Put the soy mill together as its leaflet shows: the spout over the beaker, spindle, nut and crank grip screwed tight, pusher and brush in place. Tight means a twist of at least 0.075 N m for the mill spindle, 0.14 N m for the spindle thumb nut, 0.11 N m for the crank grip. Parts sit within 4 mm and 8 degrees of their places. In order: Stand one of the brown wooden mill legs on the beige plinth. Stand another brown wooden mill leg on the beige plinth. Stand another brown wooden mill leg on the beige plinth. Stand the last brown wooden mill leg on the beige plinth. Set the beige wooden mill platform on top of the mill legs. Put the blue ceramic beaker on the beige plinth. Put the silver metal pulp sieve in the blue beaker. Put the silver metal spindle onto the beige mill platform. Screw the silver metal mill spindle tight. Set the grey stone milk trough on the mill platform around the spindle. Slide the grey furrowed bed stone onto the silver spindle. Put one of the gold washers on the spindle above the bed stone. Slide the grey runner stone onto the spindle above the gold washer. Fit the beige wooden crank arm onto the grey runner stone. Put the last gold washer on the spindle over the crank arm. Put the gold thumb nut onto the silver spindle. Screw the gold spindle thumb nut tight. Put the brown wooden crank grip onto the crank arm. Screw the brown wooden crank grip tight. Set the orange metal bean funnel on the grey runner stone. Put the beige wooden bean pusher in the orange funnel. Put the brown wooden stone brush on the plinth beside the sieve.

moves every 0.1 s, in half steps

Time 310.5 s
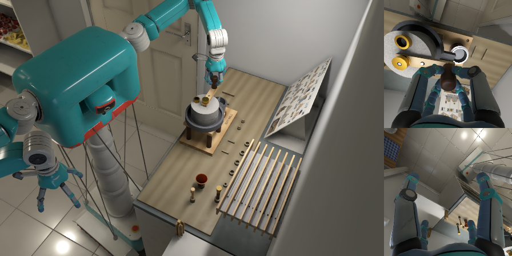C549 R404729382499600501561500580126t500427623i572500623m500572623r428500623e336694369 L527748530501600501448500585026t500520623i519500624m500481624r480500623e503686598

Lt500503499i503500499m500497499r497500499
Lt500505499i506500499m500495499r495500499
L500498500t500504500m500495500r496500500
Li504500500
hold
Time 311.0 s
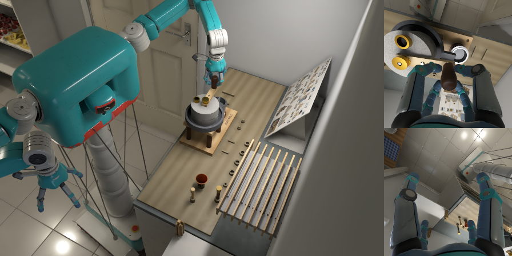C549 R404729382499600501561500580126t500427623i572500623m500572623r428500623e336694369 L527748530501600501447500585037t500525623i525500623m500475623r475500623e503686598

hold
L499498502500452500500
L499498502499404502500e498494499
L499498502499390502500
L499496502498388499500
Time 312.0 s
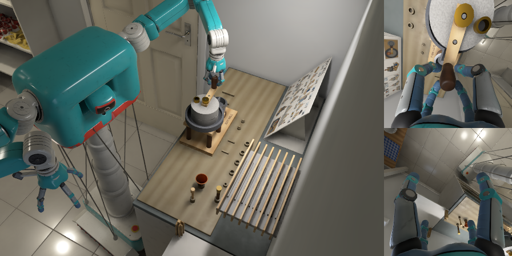C549 R404729382499600501561500580126t500427623i572500623m500572623r428500623e336694369 L527748531500600500425500433037t500525623i525500623m500475623r475500623e503686598

L499498502498388499500
L497498501500386500500
L497498501500386500500
L500498500498388499500
L499498502498388499500
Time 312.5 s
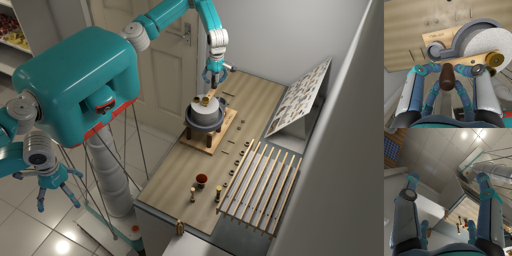C549 R404729382499600501561500580126t500427623i572500623m500572623r428500623e336694369 L527748531501600500523500403037t500525623i525500623m500475623r475500623e503685598

L499496502500388500500
L500496500500388500500e498492499
L498498499498388499500
L498498499498388499500
L499498502499388502500
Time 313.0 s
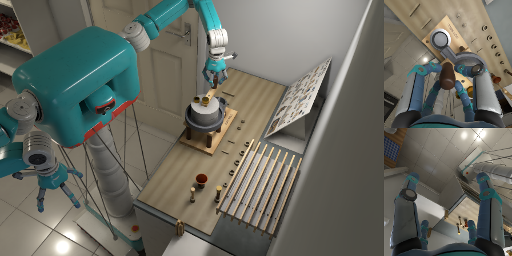C549 R404729382499600501561500579126t500427623i572500623m500572623r428500623e336694369 L527748530501600500596499473037t500525623i525500623m500475623r475500623e503684598

L499498502499386502500
L500498500500386500500
L500496500500388500500
L500496500498388499500e499494497
L499498502498388499500t500497500i496500500m500504500r503500500
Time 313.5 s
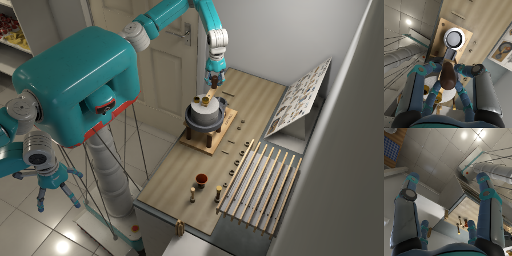C549 R404728382499600501561500580126t500427623i572500623m500572623r428500623e336694369 L527748530501600500569499572037t500525623i525500623m500475623r475500623e503684598

L499498502500388500500t500496500m500505500r504500500
L499498502500396500500i495500500m500505500r504500500
L500498500500436500500t500496500i495500500m500505500r504500500
L500498500500478500500t500496500i495500500m500505500r504500500
Lt500496500i495500500m500505500r504500500
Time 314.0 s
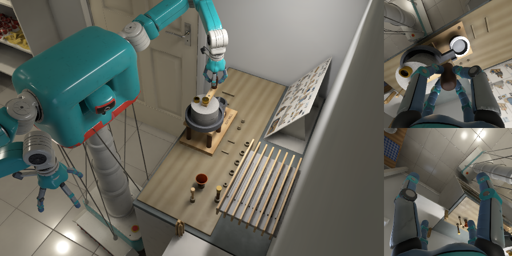C549 R404729382499600501561500580126t500427623i572500623m500572623r428500623e336694369 L527748530501600500515499599026t500520623i520500624m500481624r480500623e503684598

Lt500499500i499500500m500502500r501500500
Lt500494497i490500495m500511495r510500496
Lt500487493i481500489m500519489r519500490
L499498502500508500500t500483491i475500485m500525485r524500486
L497498501500548500500i477500487m500524486
L497498501500590500500m500523486
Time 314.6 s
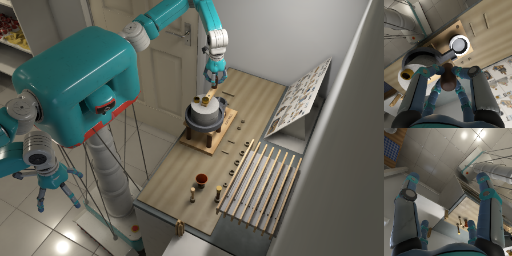C549 R404729382499600501561500580126t500427623i572500623m500572623r428500623e336694369 L527748530501600500531499595023t500519622i518500623m500483623r482500622e503684598

L499498502500610500500t500485492
L500498500500614500500e498496499
L497498501500614500500
L497496501500614500500
L497498501503614499500
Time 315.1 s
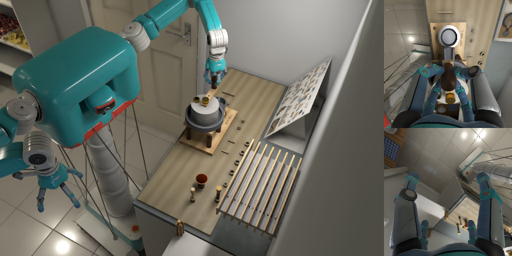C549 R404729382499600501561500579126t500427623i572500623m500572623r428500623e336694369 L527748530501600499598499519023t500519622i518500623m500483623r482500622e503684598

L497498501501616498500
L497498501500616500500
L497498501500614500500
L497498501502614501500e501496498
L497498501502614501500
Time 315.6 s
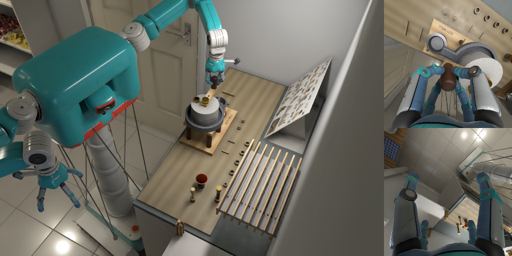C549 R404728382499600501561500580126t500427623i572500623m500572623r428500623e336694369 L527748530500600500562500422023t500519622i518500623m500483623r482500622e503685598

L498498499500614500500
L497498501500616500500
L497498501500616500500
L499498502500614500500
L499498502500614500500
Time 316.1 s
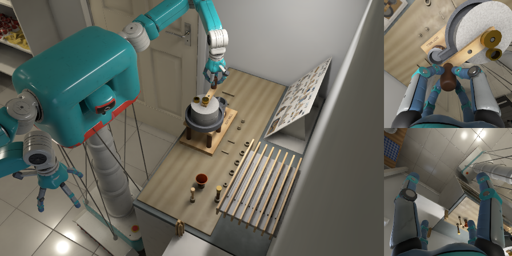C549 R404729382499600501561500580126t500427623i572500623m500572623r428500623e336694369 L527748530500600500459500409023t500518622i518500623m500483623r482500622e503685598

L499498502501614498500e499496497
L499498502501614498500
L499498502502612501500
L499498502502598501500
L501498503500580500500
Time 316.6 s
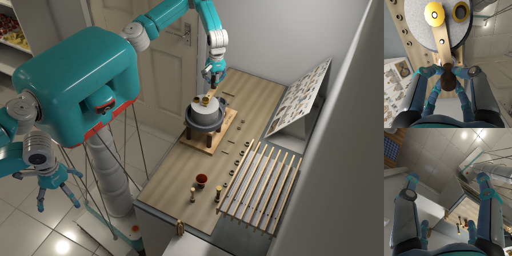C549 R404729382499600501561500579126t500427623i572500623m500572623r428500623e336694369 L527748531500600500401500489023t500518622i518500623m500483623r482500622e503685598

L499498502500562500500
L499498502500548500500
L500498500500538500500
L500498500500530500500
L499498502501526498500
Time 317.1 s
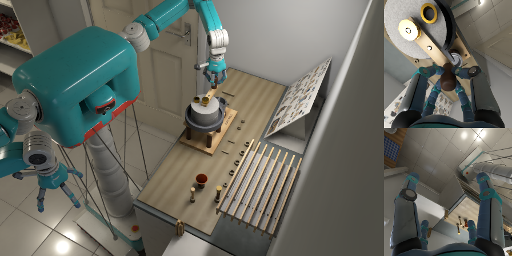C549 R404729382499600501561500580126t500427623i572500623m500572623r428500623e336694369 L527748531500600500406500533023t500518622i518500623m500483623r482500622e503686598

L497498501501520498500
L497498501500510500500
hold
hold
L503498499500508500500
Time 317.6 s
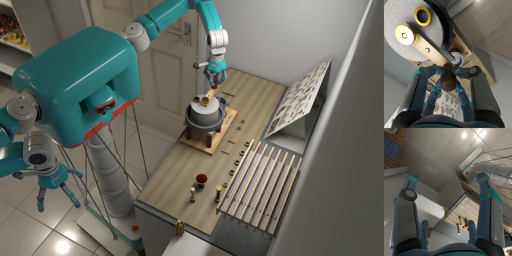C549 R404729382499600501561500580126t500427623i572500623m500572623r428500623e336694369 L527748531501600500409501541023t500518622i518500622m500483623r482500622e503686598

L506498499500512500500
L504498498502508501500
hold
L499496502500502500500
hold
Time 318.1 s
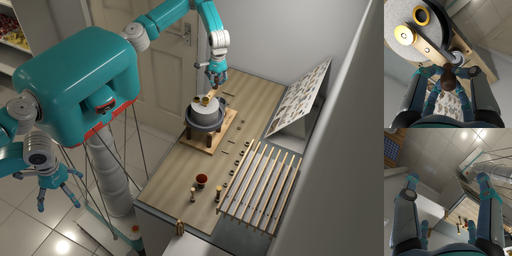C549 R404729382499600501561500580126t500427623i572500623m500572623r428500623e336694369 L528748530500600501411500546023t500518622i518500623m500483623r482500622e504686597

hold
Lt500488494i482501491m500518491r517501492
Lt500496499i494500498m500506498r506500498
Lt500501500i501500500m500499500r499500500
Lt500502500i502500500m500498500r498500500
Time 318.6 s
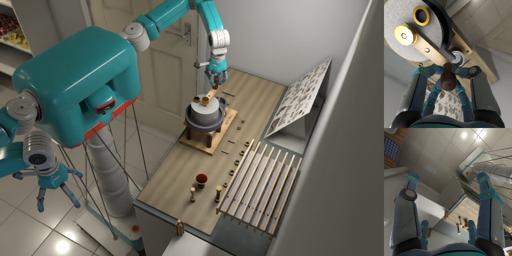C549 R404729382499600501561500580126t500427623i572500623m500572623r428500623e336694369 L528748530500600501411500546026t500520623i519500623m500481623r480500623e504686597

Lt500503499i503500499m500497499r497500499
Lt500504500i504500500m500497500r496500500
Lt500506500i507500500m500493500r494500500
hold
Li504500500
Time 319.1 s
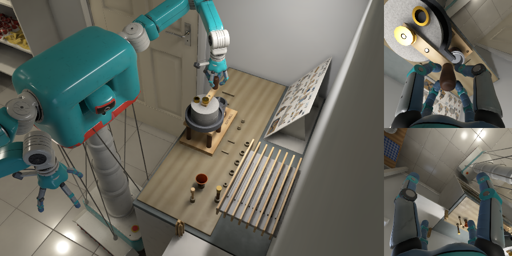C549 R404729382499600501561500580126t500427623i572500623m500572623r428500623e336694369 L528748530500600501411500546039t500526623i526500623m500474623r474500623e504686597

hold
hold
hold
L498494499
L498478499
L500458500
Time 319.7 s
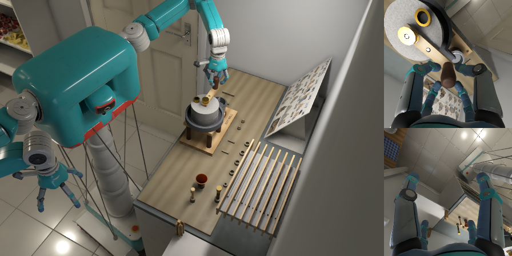C549 R404729382499600501561500580126t500427623i572500623m500572623r428500623e336694369 L528745530500600501411500546041t500527623i527500623m500473623r473500623e504686597

L498440499500498500500e494482498
L497432491500496500500t500505500i505500500m500495500r494500500
L493446471500494500500t500510500i510500500m500490500r490500500
L490470450500490500500
L489498427500486500500
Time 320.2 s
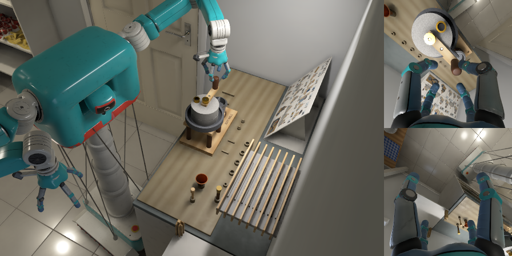C549 R404728382499600501561500580126t500427623i572500623m500572623r428500623e336694369 L527733522500600500409500540058t500536623i535500623m500465623r465500623e506682592

L485520411500484500500
L483534404500482500500
L483542407498478499500e536504414
L484548410498476499500e530508412
L484548410498476499500e527514410
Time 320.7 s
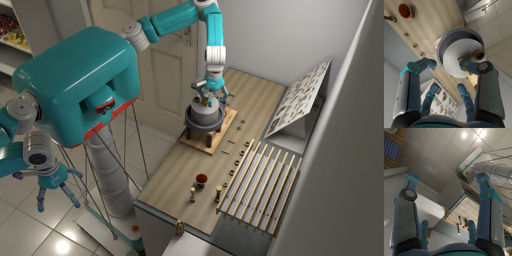C549 R404729382499600501561500580126t500427623i572500623m500572623r428500623e336694369 L523745496500600501402500521061t500537623i537500623m500463623r464500623e516683569

L484550410498476499500e523520409
L483550411498474499500e515520406
L483550411500474500500
L483548411498476499500
L484550412498476499500
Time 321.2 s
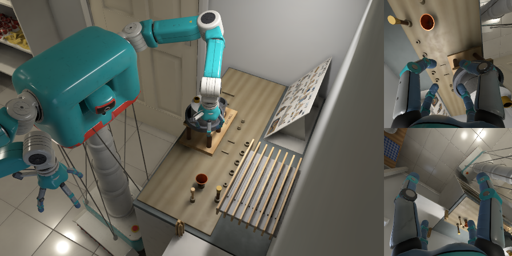C549 R404729382499600501561500580126t500427623i572500623m500572623r428500623e336694369 L519759470500600501400500497061t500537623i537500623m500463623r464500623e520689543

L486554413498476499500
L485558415498476499500
L484562419498478499500
L486568428498480499500
L488576436498482499500
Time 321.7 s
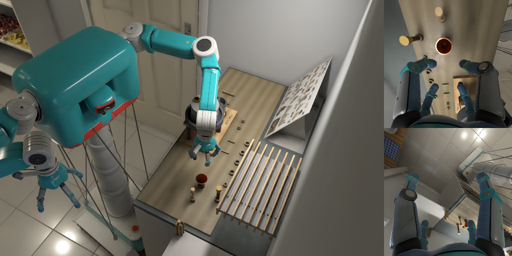C549 R404729382499600501561500580126t500427623i572500623m500572623r428500623e336694369 L515778448500600501403500476061t500537623i537500623m500463623r464500623e515702519

L491580448498486499500
L491580463498490499500
L495566479
L497548493
L498524499
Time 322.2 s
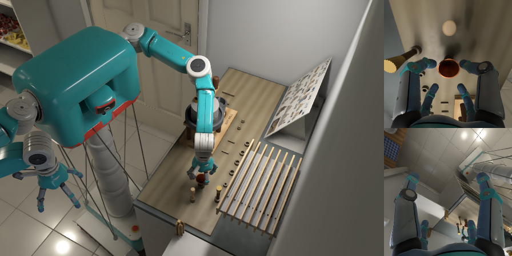C549 R404729382499600501561500580126t500427623i572500623m500572623r428500623e336694369 L514796441500600501405500470061t500537623i537500623m500463623r464500623e509716508

hold
hold
hold
hold
hold
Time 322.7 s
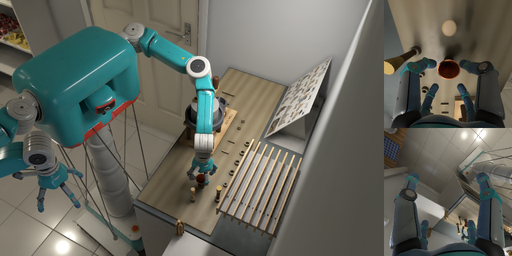C549 R404729382499600501561500580126t500427623i572500623m500572623r428500623e336694369 L514796440500600500405500470061t500537623i537500623m500463623r464500623e509717508

L500494500
hold
hold
L499498502
hold
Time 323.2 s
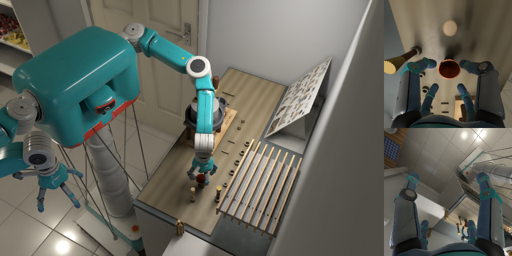C549 R404729382499600501561500580126t500427623i572500623m500572623r428500623e336694369 L514796440500600500405500470061t500537623i537500623m500463623r464500623e509716508

L499500502
L496512502499498502500
L495528504
L495540504
L496544502t500497500i496500500m500504500r504500500
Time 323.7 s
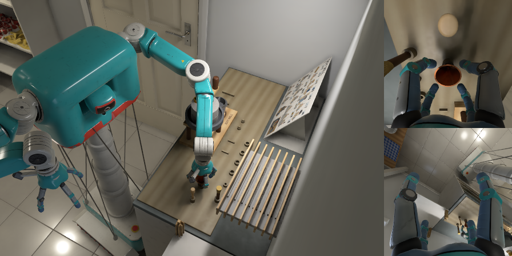C549 R404729382499600501561500580126t500427623i572500623m500572623r428500623e336694369 L513803441499600500405499469061t500537623i537500623m500463623r464500623e508720507

L499538502t500496500i495500500m500505500
L499530502m500505500r504500500
L497514501t500496500i495500500m500505500r504500500
L499502502t500496500i495500500m500505500r504500500
Lm500505500r504500500
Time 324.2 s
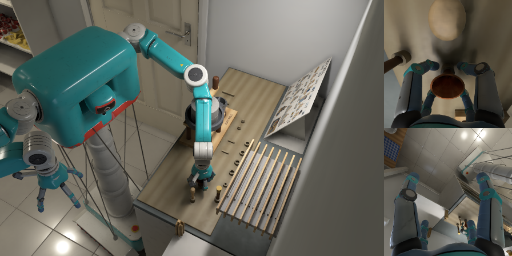C549 R404729382499600501561500580126t500427623i572500623m500572623r428500623e336694369 L513809441500600500405500469047t500531623i530500623m500470623r469500623e506725506

Lt500496500i496500500m500505500r504500500
Lt500496500i496500500m500505500r504500500
Li496500500m500505500r504500500
Lt500496500i496500500m500505500r504500500
Li496500500m500505500r504500500
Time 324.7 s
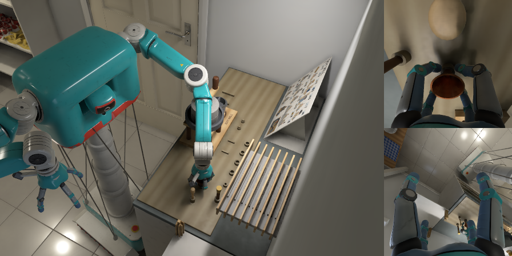C549 R404729382499600501561500580126t500427623i572500623m500572623r428500623e336694369 L513809441500600500405500469035t500525623i525500623m500477623r475500623e507725506

Lt500496500i496500500m500505500r504500500
Lt500496501i496500501m500505500r504500501
Li495500501m500505500r504500501
Lt500496500i495500500m500505500r505500500
Lt500495500i494500500m500506500r506500500
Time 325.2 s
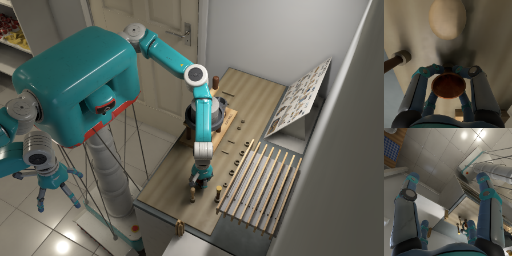C549 R404729382499600501561500580126t500427623i572500623m500572623r428500623e336694369 L513809441500600500405500469023t500520623i519500624m500484624r481500623e507725506

Lt500495500i493500500m500506500r506500500
Lt500499500m500501500r506500500
Lt500498499i496500498m500504498r503500499
Lt500492496i488500493m500514493r511500494
Lt500485493i480500487m500522487r520500488
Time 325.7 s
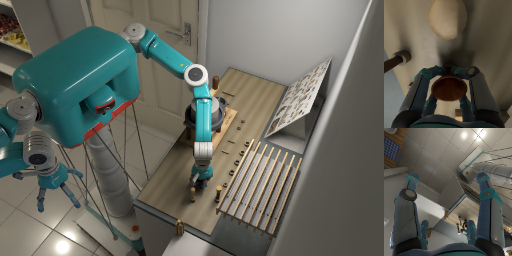C549 R404729382499600501561500580126t500427623i572500623m500572623r428500623e336694369 L513809441500600500405500469014t500515622i513500622m500488623r486500623e507725506

L497494501t500483491i476500485m500525484r524500485
L497478501t500486492i479500487m500521486r521500486
L499456502i480500488r521500487
L498430506
L498412513m500520487
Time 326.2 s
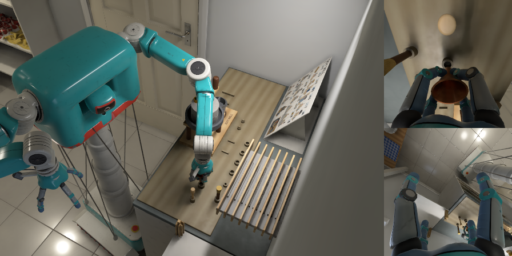C549 R404729382499600501561500580126t500427623i572500623m500572623r428500623e336694369 L513798442500600500405500469011t500514622i512500622m500489622r487500622e509719508

L497406529e529430536
L495406543e528426548
L494410556
L494414566
L493424575
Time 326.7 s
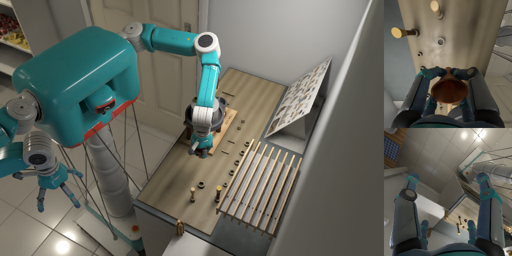C549 R404729382499600501561500580126t500427623i572500623m500572623r428500623e336694369 L512774456500600499405500469011t500514622i512500622m500489622r487500622e517700523

L494430580
L494434585
L492438587
L491440588
L493442589
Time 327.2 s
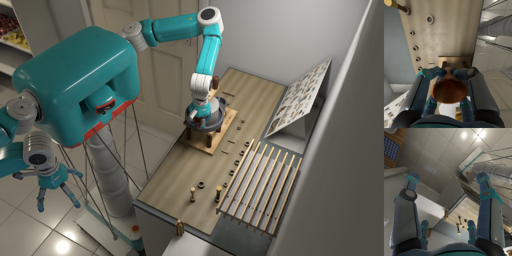C549 R404729382499600501561500580126t500427623i572500623m500572623r428500623e336694369 L510757479500600499405500469011t500514622i512500622m500489622r487500622e520688547

L492444591
L492444591
L492450594e474474596
L493460592e469480592
L492478579
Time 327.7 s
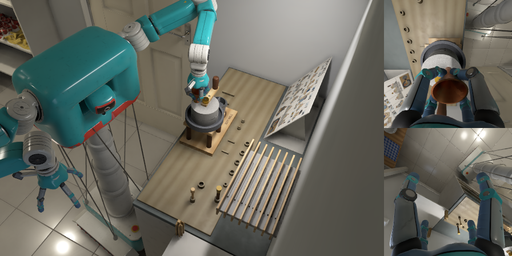C549 R404728382499600501561500580126t500427623i572500623m500572623r428500623e336694369 L509744504500600499405500469011t500514622i512500622m500489622r487500622e514681574

L494496563
L496516541
L498526521
L500518507
hold
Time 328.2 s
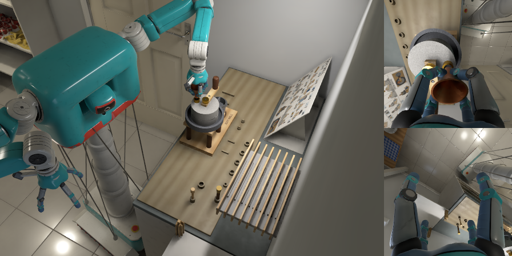C549 R404729382499600501561500580126t500427623i572500623m500572623r428500623e336694369 L508749512500600500405500469011t500514622i512500622m500489622r487500622e511682583

Lt500486492i481501489m499520488r521501487
L497498501
hold
L500504500503500502500
L502508501508500503500
L500506500
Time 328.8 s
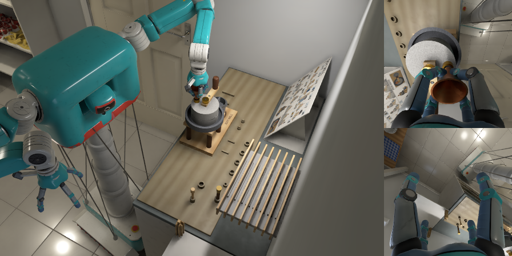C549 R404729382499600501561500580126t500427623i572500623m500572623r428500623e336694369 L508750512499600503405500469011t500514622i512500622m500489622r487500622e512683582

hold
L499498502i481501489m499520488r521501487
Li481501489m499520488r521501487
Li481501489m499520488r521501487
Li481501488m499520487r521501486
L501498503498500499500i481501488m499520487r521501486
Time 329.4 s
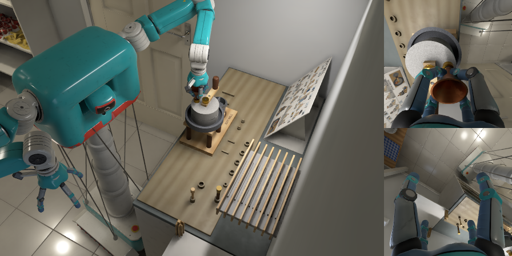C549 R404729382499600501561500580126t500427623i572500623m500572623r428500623e336694369 L508750512499600503405500469011t500514622i512500622m500489622r487500622e512683581

L501500503i481501488m499520487r521501486
L499504502i481501488m499520487r521501487
L497508501i481502488m499520487r521501487
L497508501i481502489m499520488r521502487
L499496502t500485491i481502489m499519488r520502487
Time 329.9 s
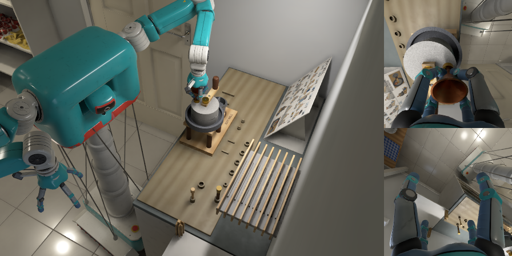C549 R404729382499600501561500580126t500427623i572500623m500572623r428500623e336694369 L508752512499600503405500469011t500514622i512500622m500490622r487500622e512684582

Li481502489m499519488r520502487
Li481502488m499520487r520502487
Li481502488m499520487r521502487
Li481502488m499520487r521502487
Li481502489m499520488r520502487
Li481502489m499520488r520502487
L499494502i481502489m499520488r521502487
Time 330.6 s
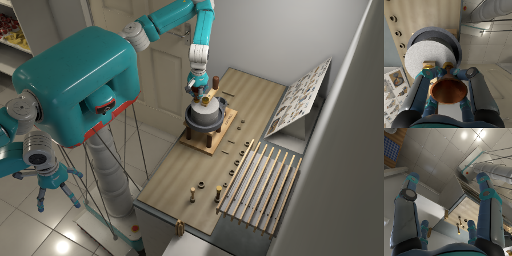C549 R404729382499600501561500580126t500427623i572500623m500572623r428500623e336694369 L508751512499600503405500469011t500514622i512500622m500489622r487500622e512683582

L499492502498500499500i481502488m499520487r521502487
L498492499i481502488m499520487r520502487
L498492499498500499500i481502488m499520487r520502487
Li481502488m499520487r520502487
Li481502489m499520487r521502487
Li481502489m499520487r521502487
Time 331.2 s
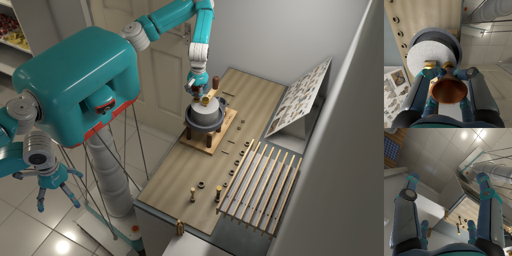C549 R404729382499600501561500580126t500427623i572500623m500572623r428500623e336694369 L509750512500600501405500469011t500514622i512500622m500489622r487500622e512683582

Li481502489m499520487r520502487
Li481502488m499520487r520502487
Li481502488m499520487r520502487
Li481502488m499520487r520502487
Li481502489m499520487r520502487
L497500501i481502489m499520487r520502487
Li481502489m499520487r520502487
L499498502i481502489m499520487r520502487
Li481502488m499520487r520502487
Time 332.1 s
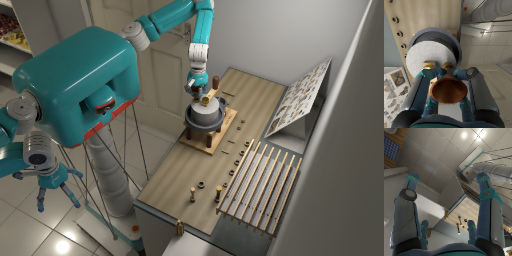C549 R404729382499600501561500580126t500427623i572500623m500572623r428500623e336694369 L508750512500600501405500469011t500514622i512500622m500489622r487500622e512683582

L499500502i481502488m499520487r520502487
L500504500i481503488m499520487r520502487
L500506500i481503489m499520487r520502487
L500506500i481503489m499520487r520502487
L499506502i481503489m499520487r520503487
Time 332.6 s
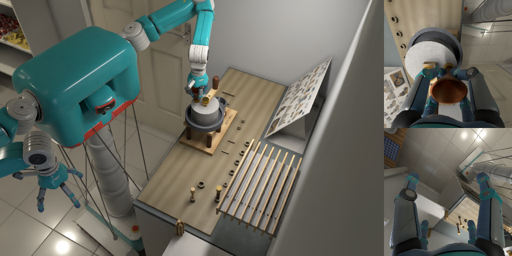C549 R404729382499600501561500580126t500427623i572500623m500572623r428500623e336694369 L509752512500600501405500469011t500514622i512500622m500490622r487500622e512684582

L499506502i481503489m499520487r520503487
L499508502i481503489m499520487r520503487
L499508502i481503489m499520487r520503487
Li481503488m499520487r520503487
Li481503489m499520487r520503487
Li481503489m499520487r520503487
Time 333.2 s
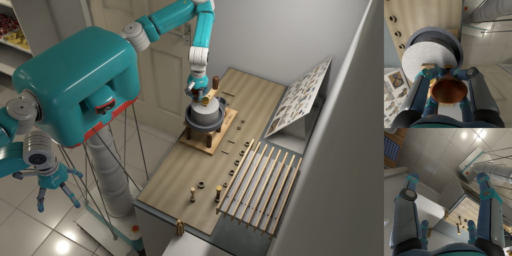C549 R404729382499600501561500580126t500427623i572500623m500572623r428500623e336694369 L509754512500600501405500469011t500514622i512500622m500490622r487500622e513685582

Li481503489m499520487r520503487
Lt500487492i483502490m499518489r519502489
Lt500494497i492501496m499508496r509501496
Lt500501500i501500500m500499500r499500500
Lt500502500i502500500m500498500r498500500
Lt500503500i503500500m500497500r497500500
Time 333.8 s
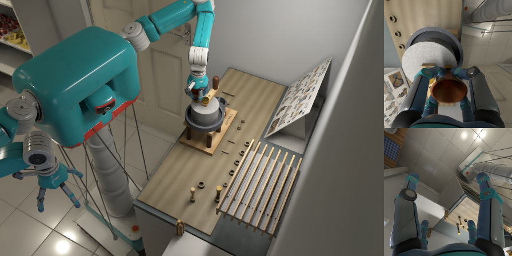C549 R404729382499600501561500580126t500427623i572500623m500572623r428500623e336694369 L509754512500600501405500469016t500516622i514500622m500487623r485500622e513685582

Lt500503500i503500500m500497500r497500500
Lt500510500i511500500m500487500r490500500
Lt500518501i519500501m500479501r482500501
Lt500516501i519500501m500480501r482500501
Lm500486500
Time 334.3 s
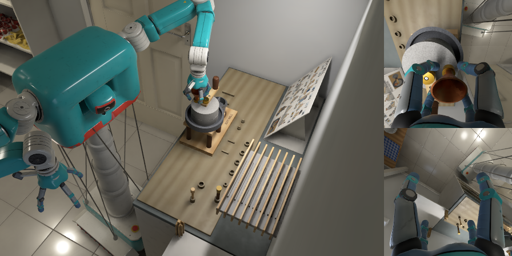C549 R404729382499600501561500580126t500427623i572500623m500572623r428500623e336694369 L509754512500600501405500469052t500534623i532500623m500468624r468500623e513685582

Lt500504500i507500500r493500500
Lt500502500
Lr498500500
Lm500499500
hold
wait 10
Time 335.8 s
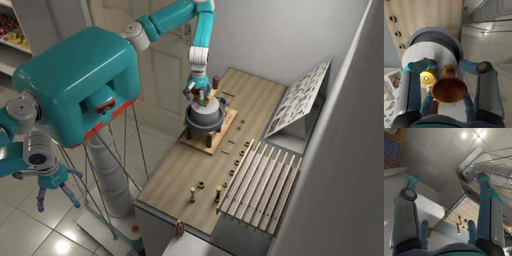C549 R404729382499600501561500580126t500427623i572500623m500572623r428500623e336694369 L509754512500600501405500469060t500537623i536500623m500464623r464500623e513685582

L499484502
L499466502
L500442500
L499420497t500498500i498500500m500501500r502500500
L497418486t500490500i490500500m500510500r510500500
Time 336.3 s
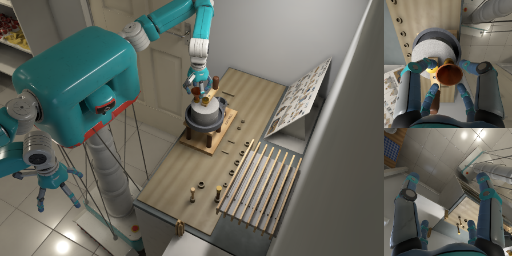C549 R404729382499600501561500580126t500427623i572500623m500572623r428500623e336694369 L509743512500600501405501469059t500536623i536500623m500464623r464500623e511681583

L497432472t500488500i488500500m500512500r512500500
L496458452t500489500i489500500m500511500r511500500e511478452
L496482435t500494498i490500497m500509497r510500497e517482432
L496508420t500499500i498500500m500501500r501500500
L496528413t500495498i492500497m500507498r508500497
